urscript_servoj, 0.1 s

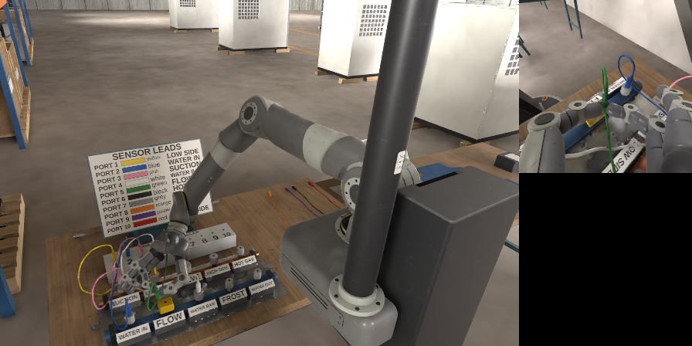R joints -3 80 26 77 4 68 -68, 452 367 106, -59 56 -58, 68 73 1, 6, tips 0 -17 159, 30 95 176, 0 12 161, -30 95 176. Torso joints 984. Base. Camera -364 541 898, 76 -47 -45, -51 -86 3
servoj([-0.0590, 1.4030, 0.4457, 1.3487, 0.0726, 1.1914, -1.1947])
rq_move(245)
set_thumb([0.000, -0.017, 0.159])
set_index([0.030, 0.095, 0.176])
set_middle([0.000, 0.012, 0.161])
set_ring([-0.030, 0.095, 0.176])
set_torso([0.984])
set_base([0.000, 0.000, 0.0000])

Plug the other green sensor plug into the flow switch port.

servoj([-0.0666, 1.4080, 0.4472, 1.3306, 0.0705, 1.2009, -1.1901])
rq_move(255)
set_thumb([0.000, -0.008, 0.152])
set_index([0.030, 0.094, 0.176])
set_middle([0.000, -0.003, 0.152])
set_base([0.000, 0.000, 0.0002])
